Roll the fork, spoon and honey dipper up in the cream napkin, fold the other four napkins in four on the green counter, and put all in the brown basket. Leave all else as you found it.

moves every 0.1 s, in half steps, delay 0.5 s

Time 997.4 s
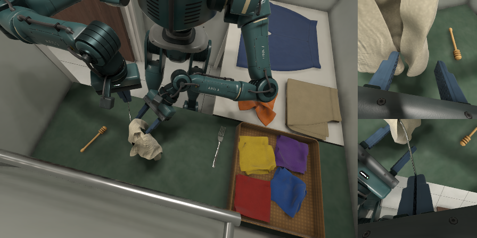C569 R462617309500600500403500477002e398577344 L469645294438557446434500575055e577626326

hold
hold
hold
L500500500500500498487
hold
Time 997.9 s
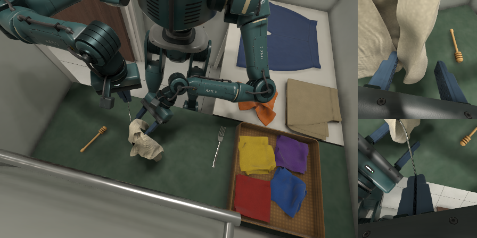C569 R462617309500600500403500477002e398577344 L468646293438557446434500575055e576627325

hold
hold
L500500500500500502488
hold
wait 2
L500500500500500500490
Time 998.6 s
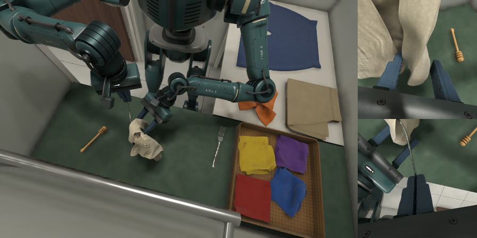C569 R462617309500600500403500477002e398577344 L468646293439558446434500575042e576626325

L500500500500500500490
L500500500500500500496
hold
hold
hold
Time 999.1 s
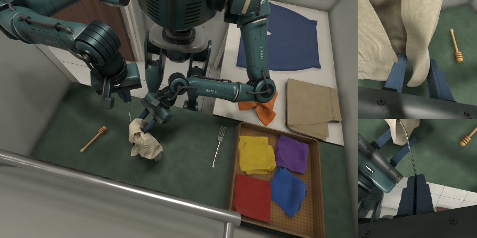C569 R462617309500600500403500477002e398577344 L468646293438557446434500575025e576627325

L500500500500500500492
L500500500500500500492
L500500500500500500494
L500500500500500500494
hold
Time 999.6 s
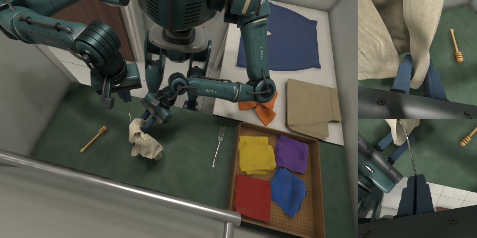C569 R462617309500600500403500477002e398577344 L468646293438557446434500575017e576627325

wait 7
R500502500 L514496502500504498500
R500506500500498500500 L528494504500510498500
R498514502500496500500 L542490504502514496500
R498518502498496500500 L552488504504516496500
R496522500498496500500 L552486502504518496500
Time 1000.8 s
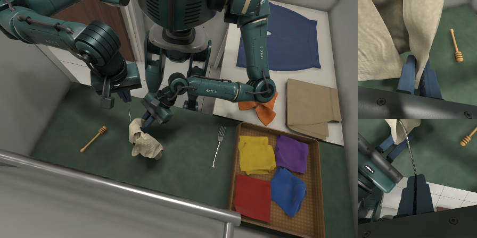C569 R462617309500600500403500477002e398577344 L468646293438557446434500575008e576627325

R496524502500494500500 L550486500502518496500e558448503
R494526502500494500500 L544486500502518494500e552450504
R494528502500496500500 L542486498504520494500
R494530502500496500500 L534488498504518496500
R494532500500494500500 L530488496502518496500
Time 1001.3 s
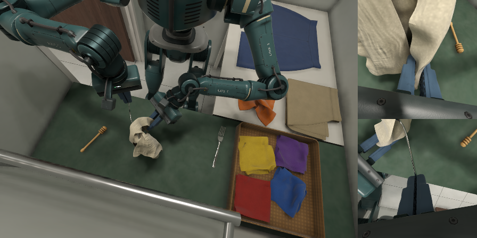C569 R462620309500600500403500475002e397579345 L478644294434560454443500582008e590619326

R492536500500486500500 L526486494502520494500
R492540500500476500500 L522486490504522492500
R490548498498472500500 L520486484504522490500
R486554496498472500500 L518486480502522490500
R486554494500474500500 L514484480502522492500
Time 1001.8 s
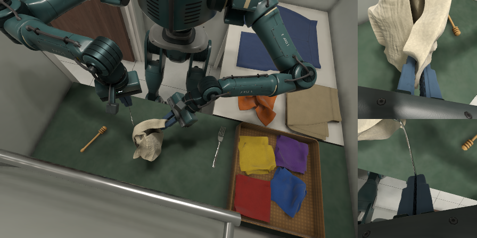C569 R460628309500600500405500470002e396583346 L489640294430564468458500591008e601607328

R486552492500472500500 L510484480502522492500
R484548492500472500500e490514510 L506486482502522492500
R484538492500472500500 L504490488502522492500
R484528492500472500500 L502490492500518492500
R486522492500472500500 L500490494500514492500
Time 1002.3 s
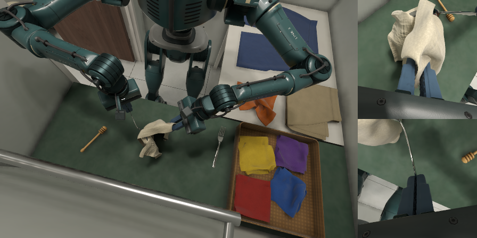C569 R457640309500600500414499449002e393590348 L494636290430570483477501597008e602600327

R486518490498470500500 L498492496500512494500
R486516488498468500500 L496492498500512496500
R484516488500468500500 L496492498500512494500
R484514488500470500500 L494492500500512494500
R484512486500470500500 L492494500500512494500
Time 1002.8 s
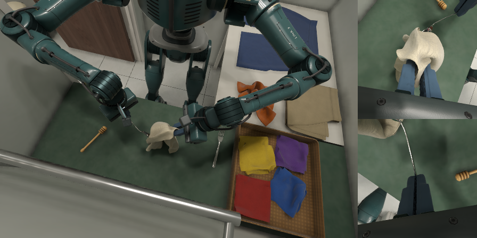C569 R453651307500600500430500428002e392593350 L496632286434575497496501600008e598598323

R482510484500470502500 L490494500500512494500
R482508482500470502500 L488494502498512496500
R482508482500470500500 L488496502498510496500
R484506484500472500500 L486498504500510496500e478490488
R486502486500476500500 L486498504500508496500e478488488
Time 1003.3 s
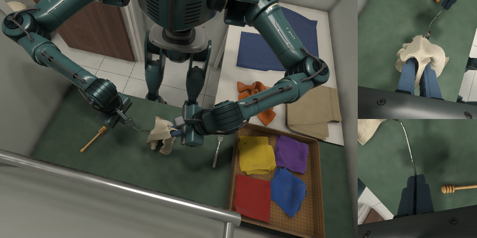C569 R449656304500600500454500411002e391595351 L494630286438578505508500600008e593596320

R490500488500482500500 L488498504500506496500
R494500492500488502500 L492500504500504498500
R496500494
hold
R500500500498500500500
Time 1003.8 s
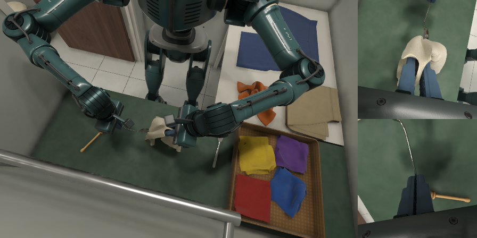C569 R444658299500600500480500402002e391595351 L491629287443581511519500598008e587594317

hold
R500500502500500500500
hold
hold
hold
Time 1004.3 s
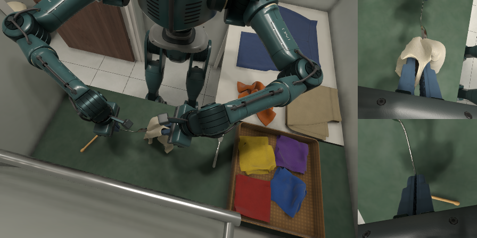C569 R443658297500600500488500401002e391595351 L489629287444582512521500598008e586594316

hold
hold
hold
hold
hold
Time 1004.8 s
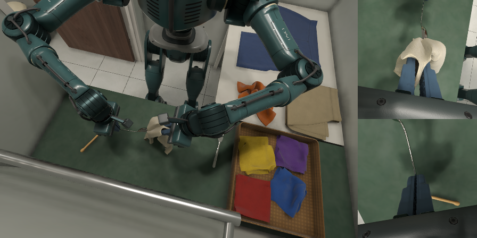C569 R443658298500600500488500401002e391595351 L489629287444582512521500598008e586594316

hold
hold
hold
hold
hold
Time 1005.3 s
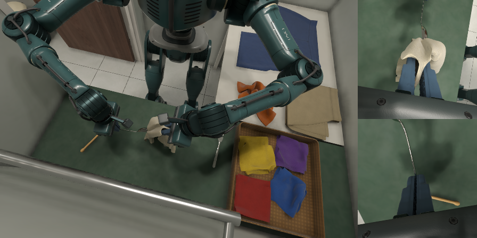C569 R443658298500600500488500401002e391595351 L489629287444582512521500598008e586594316

hold
hold
hold
hold
hold
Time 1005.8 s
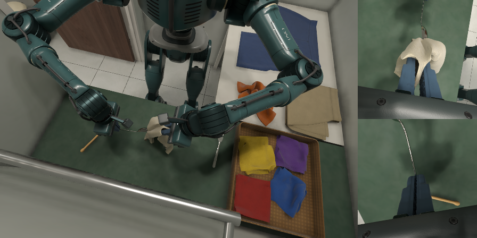C569 R443658298500600500488500401002e391595351 L489629287444582512521500598008e586594316

hold
hold
L502500500
L506500498
L510502498
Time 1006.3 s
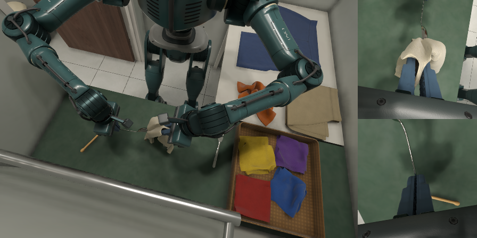C569 R443658298500600500488500401002e391595351 L489629287444582512521500598008e586594316

L512502498
L510502500
L510502498
L512502498
L512502498
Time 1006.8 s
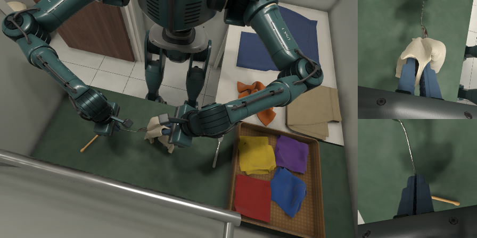C569 R443658298500600500488500401002e391595351 L490629287444582512521500598008e587594316

L512502498
L510502498
R498502500 L510502498
L512502498
L512500498
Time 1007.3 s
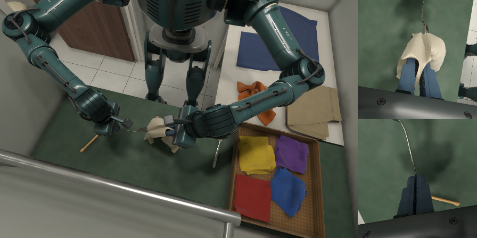C569 R443658297500600499488500401002e391595351 L493630287444582512521500598008e589595318

L512500498
L512502500
L512502500
L510502498
L510502498
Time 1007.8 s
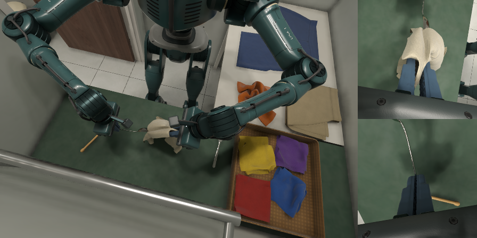C569 R443658297500600499488499401002e391595351 L496631286444582512521500598008e591595319

L512502498
L512502498
L512502498
L512504498
L512502498
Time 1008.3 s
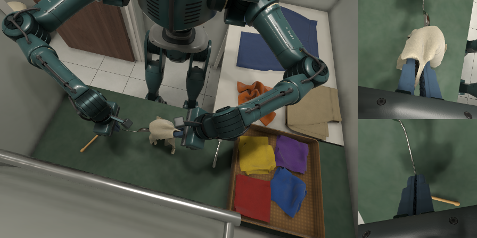C569 R443658297500600499488500401002e391595351 L499632286444582512521500598008e593595320

L512502498
L510502500
L510502500
L512502498
L512504498
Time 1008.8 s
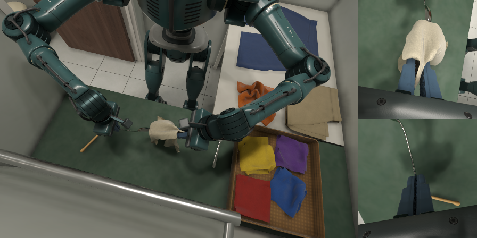C569 R443658298500600500488500401002e391595351 L502633285444582512521500598008e595596321

L512502498
L512502498
L512502498
L512502498
L512502498
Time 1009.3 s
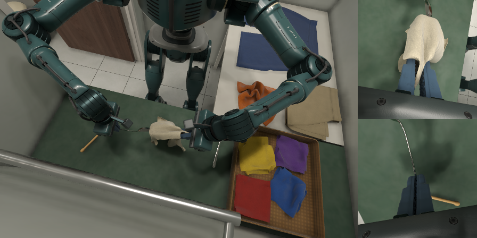C569 R443658297500600499488499401002e391595351 L505634285444582512521500598008e597596322

L512502498
L510502498
L510504498
L510504498
L510502500
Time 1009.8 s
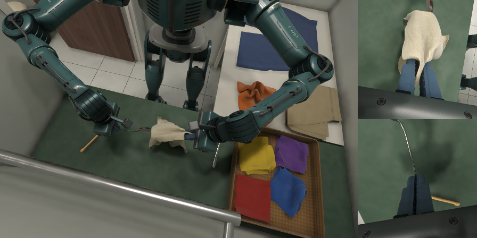C569 R443658298500600500488500401002e391595351 L508634285444582512521500598008e599597323

L510502500e506490502
L510504498e506490502
L512502498e506498504
L512502500
L512504500
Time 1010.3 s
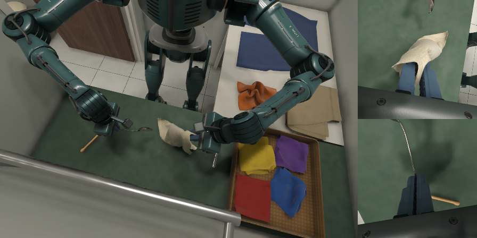C569 R443658298500600500488500401002e391595351 L511635284444582512521500598008e601597325

L510504498
L510504498
L512502498
L512502498
L510502498
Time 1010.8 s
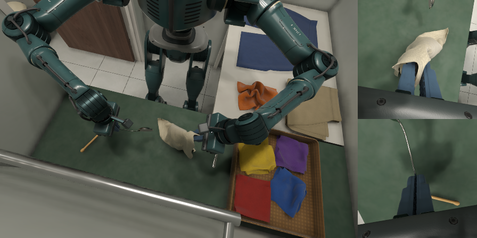C569 R443658297500600500488499401002e391595351 L514636284444582512521500598008e603596326

L510504498
L510504498
L510504500
L512502500
L512502498
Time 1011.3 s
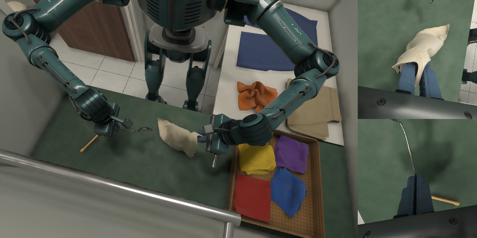C569 R443658298500600500488500401002e391595351 L517637283444582512521500598008e604596327

L510502498
L510504498
L510504498
L512502498
L512502498
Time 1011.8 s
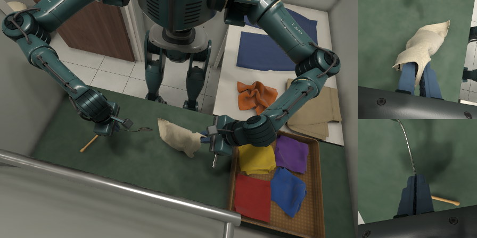C569 R443658298500600500488500401002e391595351 L520638283444582512521500598008e606596328

L512502498
L510504500
L508502500
L504502500
hold
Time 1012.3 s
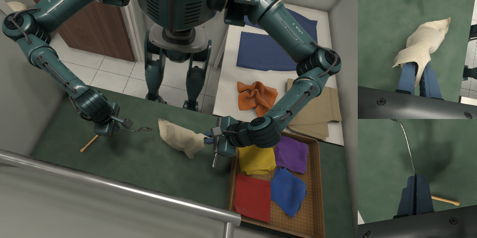C569 R443658297500600500488500401002e391595351 L523639282444582512521500598008e607597330

hold
hold
hold
R500500504500506500500 L498494500
R498502508500514502500 L494488502500500502500
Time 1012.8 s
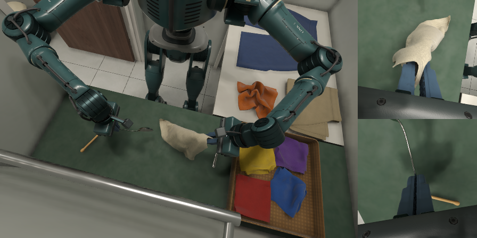C569 R443658297500600500488500401002e391595351 L525639282444582512521500598008e608597330

R498504512500522504500e498492500 L490480504502500506500
R498504516500526506500e498492500 L490476504502500508500
R496504518500528508500 L490476504502500508500
R496506520500530508500 L488476504502500508500
R498508518500530506500 L488476504502498508500
R498508518500530506500 L488476504502498508500
R498508518498530508500 L488476504502500508500
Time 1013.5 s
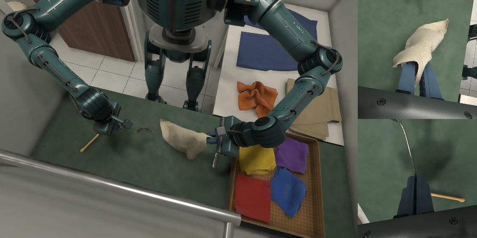C569 R443659299497600500476499403002e390594351 L524636283442580512521500598008e608597330

R496506518498530508500 L488476504502500508500
R498508518500528506500 L488476504502500508500
R498508518500530506500 L488476504502500508500e502490500
R500508518500530506500 L486478504502498508500
R500508518500528506500 L488478506502498508500
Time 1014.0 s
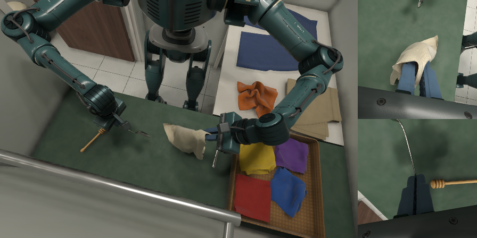C569 R442660305490600501450496414002e390595351 L521630284436576513520500598008e608596330

R500510518500528508500 L488478506502500508500
R498510518498530508500 L488478506502500508500
R498510516496530508500 L486478504500498508500
R498510516494528510500 L486476504500498508500
R500510518494526512500 L488476506502498508500
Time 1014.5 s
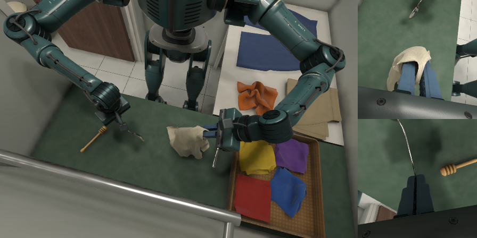C569 R441662309484599504428491431002e391597351 L517623285430570514519500598008e608595330

R500510518494526514500 L486478506502498508500
R500510520494526514500 L486478506502498508500
R502512520494526512500 L486476506502498508500
R502512520494528512500e512506492 L486476506500498508500
R500512520494528512500 L484476508500498508500
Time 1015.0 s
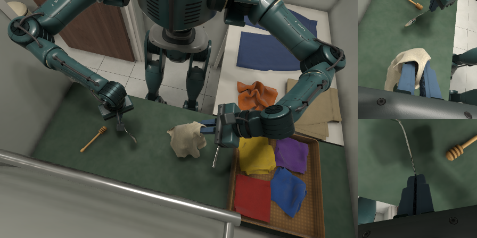C569 R441665314477597506413482453002e392599351 L514617286425565514519500598008e608595330

R500512518492526512500 L484476506502498508500
R500514518492526514500 L486478506502498508500
R500514518494526514500 L486478506502498508500
R500516518494526512500e514504490 L488480506502498508500
R500516516494528512500e516490484 L488480506500498508500
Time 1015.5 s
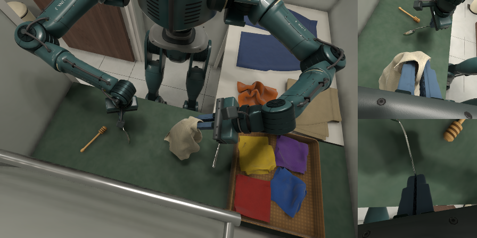C569 R441668320466594508408468478002e395602349 L510611288420559513517500599008e608594330

R500514512492528514500e520486480 L488482504500498508500
R500516512492526514500e520488482 L490484504502496506500
R498516510494526512500 L490486504502498506500
R496518508496520508500 L492486502500498506500
R498520506498512506500 L492490502
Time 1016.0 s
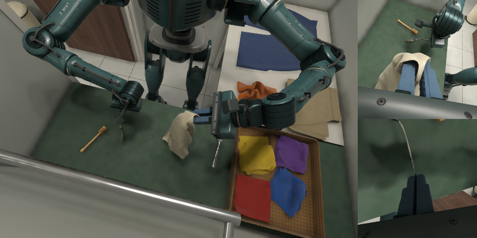C569 R441672325457590511410456504002e399603346 L506605290416553512515500599008e608595330

R498522504498506504500 L494492502500500502500
R498524502 L496494502
R498526502 L496494500
R498522502
R498516500 L498498500
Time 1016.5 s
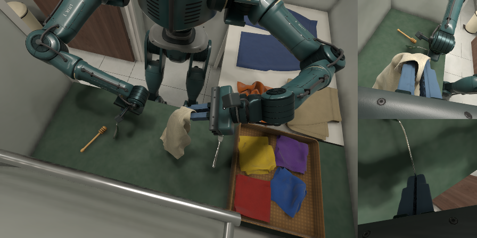C569 R441677327451585517419448525002e403604344 L503601291413548511512500599008e608595330

R500514502
hold
hold
hold
hold
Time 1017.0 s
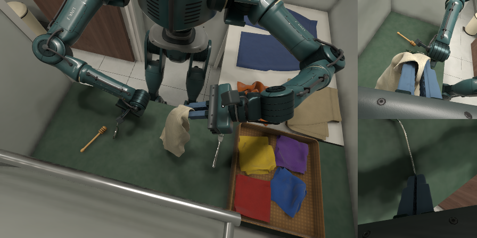C569 R440683328449585517420447528002e404607344 L502599291413547511513500599008e607595329

hold
hold
R500502500502500498520
hold
hold
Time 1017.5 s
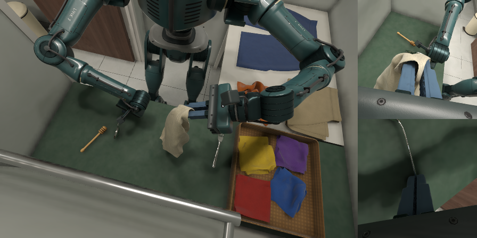C569 R440684328450585517420447528002e404608344 L502599291413547511513500599008e607595329

R500500500500500500500
hold
hold
hold
hold
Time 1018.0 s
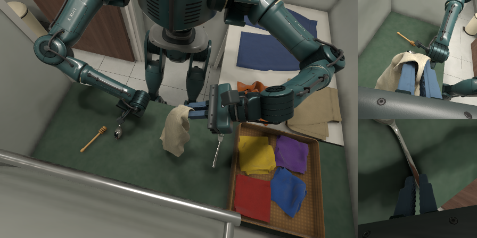C569 R440684328450585517420447527017e404608345 L502599291413547511513500599008e607595329

hold
hold
hold
hold
R502494498
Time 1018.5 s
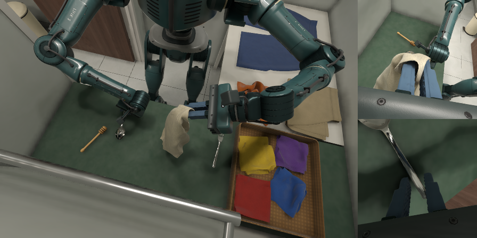C569 R440684328450585517420447527022e404608345 L502599291413547511513500599008e607594329

R504488498500500500503
R508482498
R510480498500500500504
R512478496500498500500
R510480494502496498503
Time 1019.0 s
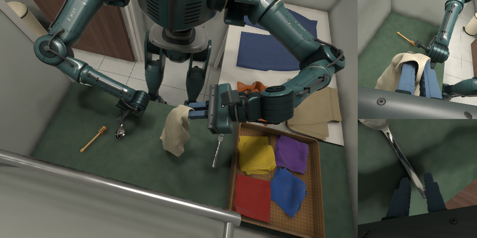C569 R440684328450585517420447527022e404608344 L502599291413547511513500599008e607595329

R510482494502488492500
R510482494504478488503
R512482492504476486500e488476500
R512482490504476484503
R510482490504476486500
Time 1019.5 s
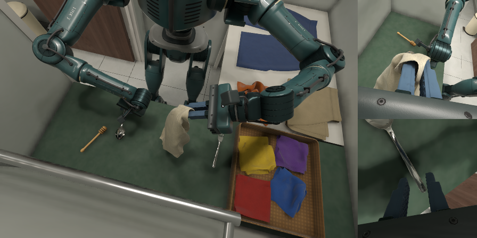C569 R443679327450585517419448526029e405606343 L502599291413547511513500599008e607595329

R510482488504474486503
R510482486504474486500
R508484486506476486503
R508484486506476486500
R510484486504476484503
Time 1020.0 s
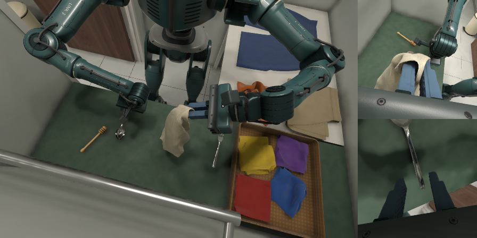C569 R446674325459591510409458506035e401601344 L502599291413547511513500599008e607594329

R508484486504476486500
R508486484504476486503
R508486482504476486500
R506486482504476486500
R504486484504478486500
